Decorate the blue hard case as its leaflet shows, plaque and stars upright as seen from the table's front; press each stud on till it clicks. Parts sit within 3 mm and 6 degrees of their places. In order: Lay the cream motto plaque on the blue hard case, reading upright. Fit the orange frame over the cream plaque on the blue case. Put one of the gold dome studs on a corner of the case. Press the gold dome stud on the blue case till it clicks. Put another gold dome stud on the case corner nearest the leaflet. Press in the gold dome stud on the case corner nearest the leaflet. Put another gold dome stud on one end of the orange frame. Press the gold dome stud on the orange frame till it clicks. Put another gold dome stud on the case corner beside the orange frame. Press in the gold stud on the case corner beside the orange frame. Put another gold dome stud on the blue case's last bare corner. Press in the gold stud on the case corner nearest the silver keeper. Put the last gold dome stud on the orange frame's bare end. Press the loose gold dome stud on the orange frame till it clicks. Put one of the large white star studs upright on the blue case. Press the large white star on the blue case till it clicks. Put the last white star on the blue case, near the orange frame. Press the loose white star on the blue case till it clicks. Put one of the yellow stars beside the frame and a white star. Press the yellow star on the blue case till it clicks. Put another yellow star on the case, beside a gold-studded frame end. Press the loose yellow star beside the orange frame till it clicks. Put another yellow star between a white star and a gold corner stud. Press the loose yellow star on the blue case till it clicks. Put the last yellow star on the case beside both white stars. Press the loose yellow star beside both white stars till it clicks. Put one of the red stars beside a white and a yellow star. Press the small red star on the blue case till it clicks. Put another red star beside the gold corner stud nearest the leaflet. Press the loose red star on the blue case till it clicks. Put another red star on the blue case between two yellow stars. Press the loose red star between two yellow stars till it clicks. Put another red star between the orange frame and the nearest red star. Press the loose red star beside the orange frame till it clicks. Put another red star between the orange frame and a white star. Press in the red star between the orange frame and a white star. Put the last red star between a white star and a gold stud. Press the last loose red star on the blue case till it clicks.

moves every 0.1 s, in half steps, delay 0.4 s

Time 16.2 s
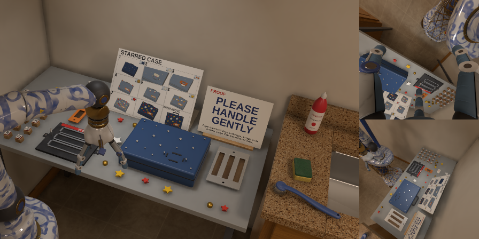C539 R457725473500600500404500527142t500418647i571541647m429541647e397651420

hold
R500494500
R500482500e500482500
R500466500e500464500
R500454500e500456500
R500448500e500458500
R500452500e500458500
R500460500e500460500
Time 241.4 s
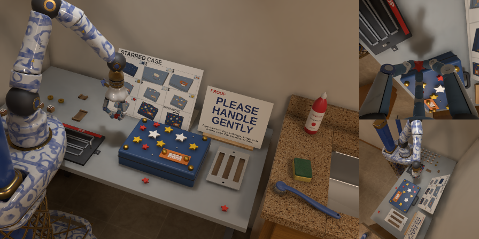C539 R460764575500600494598501520019t500482646i515508647m484509647e402645572

R585512413499528498500
R568524428499520498500
R550534447499514498500
R527536472e536532498
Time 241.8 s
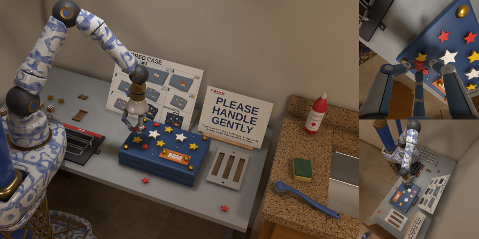C539 R481763554498600493600501492019t500482646i515508647m484509647e418652571

R511532492e518522504
R503520500
R498506501500500497500
hold
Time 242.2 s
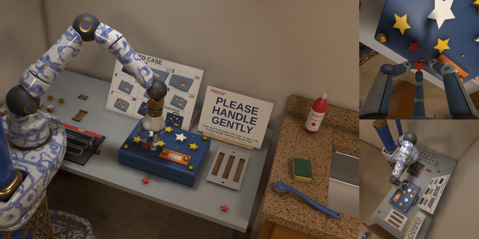C539 R497768537497600492597501475019t500482646i515508647m484509647e435661567

hold
R500504500503500500500
R498508501506500501500
R498510501506500501500
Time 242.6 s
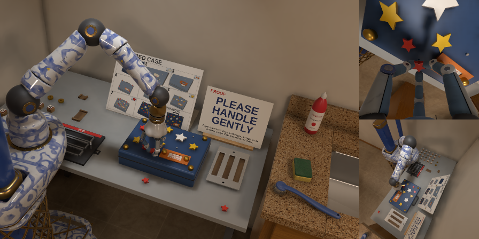C539 R498772536498600492597500475019t500482646i515508647m484509647e437664568

R500510500
R500508500
R500506500
R500504500
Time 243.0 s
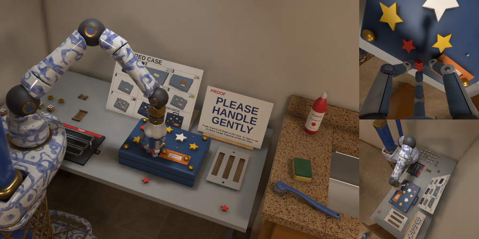C539 R498773536498600494597501475019t500482646i515508647m484509647e438664567

R500504500
hold
hold
Rt500503499i497498499m503498499
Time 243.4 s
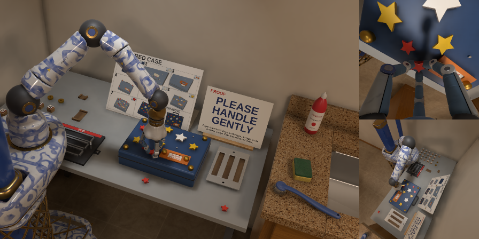C539 R498775536498600495597501475019t500482646i514508646m484509647e439665566

Rt500501500i499499500m501499500
Rt500499500i501500500m499500500
Rt500499500i501500500m499501500
Rt500498500i502501500m498501500
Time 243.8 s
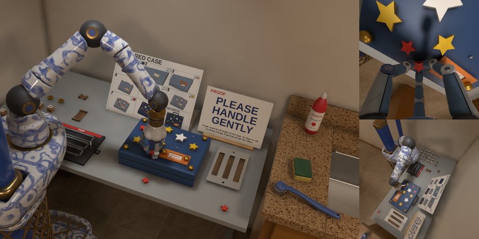C539 R498775536498600495597501475019t500482646i515508646m484509647e439665566

Rt500497500i502501500m498502500
Rt500495500i505503500m496502500
hold
Rt500498500
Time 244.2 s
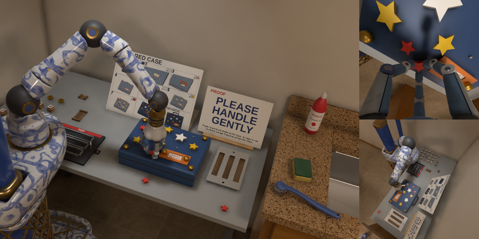C539 R498775536498600495597501475021t500481647i516508647m483510647e439665566

hold
hold
hold
R500496500
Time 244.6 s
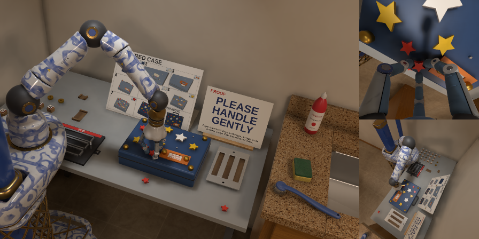C539 R498775536498600495597501475030t500477647i519511647m480511647e439665566

R500484500
R499474498
R490476493
R480486487
R480498487
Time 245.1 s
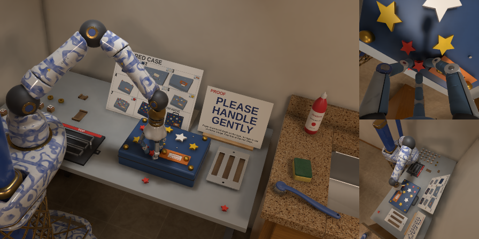C539 R498775536498600495597501475032t500476647i521511647m479512647e439665566

R484508489
R492512496
R500514500
R502516503
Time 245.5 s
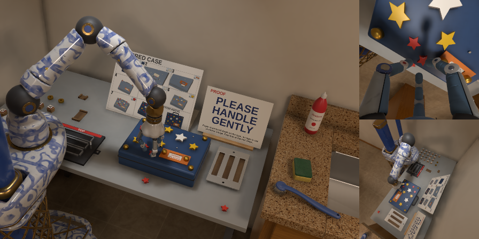C539 R495771534498600495597501475032t500476647i521511647m479512647e436661565

R501520502
R500518500i502502502
Ri504504503
Ri506504504
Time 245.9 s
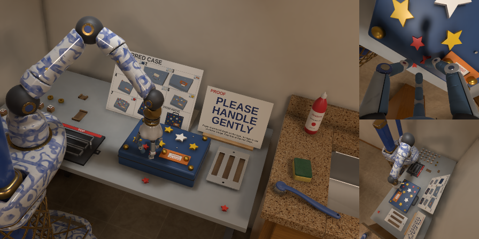C539 R494773534498600496597501475031t500476647i520510646m479512647e437661565

Ri507505505
R498508497498498504500t500497500i510507505m498501499
R499488496498494504500t500496500i512508506m497502500
R501470492498488501500i513509506m497502500
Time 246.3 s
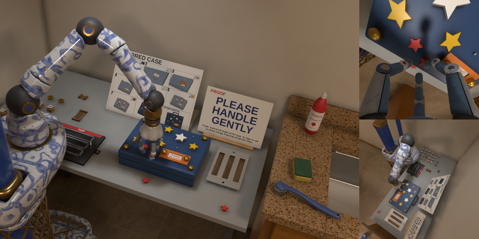C539 R494774534499600496597500475029t500476647i517510643m479512647e437662565

R499472473501464502500i507504502
R495486451502438503500i499499499
R496502445504424502500i496497498e513486450
R495514454506422501500i496497498
R495528464504422499500
